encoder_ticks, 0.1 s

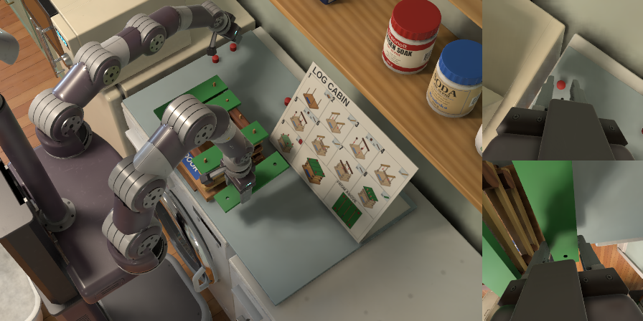R joints -10 17 36 106 6 20 3, 378 -127 128, 0 4 -100, 1 -100 -4, 57. L joints 15 73 15 37 -8 28 14, 696 372 72, 43 18 -88, 39 -92 0, 34. Torso joints 804. Base. Camera -53 -846 1694, 27 43 -86, 82 -57 -3
1939,2246,2460,3260,2119,2272,2085,57,2217,2879,2213,2466,1958,2365,2208,34,804,0,0,2048

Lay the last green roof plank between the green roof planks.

1942,2097,2434,3348,2129,2268,2073,47,2217,2881,2212,2465,1957,2366,2208,34,804,0,0,2048
